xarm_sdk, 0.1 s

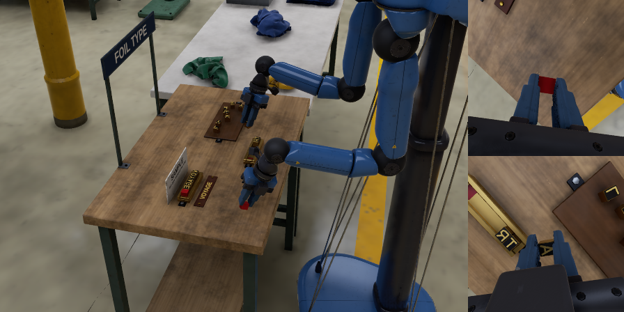R 454 -283 81, 30 21 -93, 72 -69 7, 21. L 452 188 80, 39 -11 -91, -90 -23 -36, 21. Base. Camera 436 1527 1171, 3 -82 -57, -100 -3 -2
right.set_servo_cartesian([454.3, -283.1, 80.5, 175.7, -21.0, 47.5])
right.set_gripper_position(190)
left.set_servo_cartesian([452.3, 188.4, 79.8, -158.6, -11.1, -80.1])
left.set_gripper_position(186)
base.move(0.0, 0.0, 0.0)

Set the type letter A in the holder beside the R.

right.set_servo_cartesian([439.0, -229.5, 78.2, 177.9, -21.8, 65.2])
right.set_gripper_position(109)
left.set_servo_cartesian([452.4, 188.3, 79.8, -158.6, -11.1, -80.1])
left.set_gripper_position(1)
base.move(0.1, -0.1, 0.0)
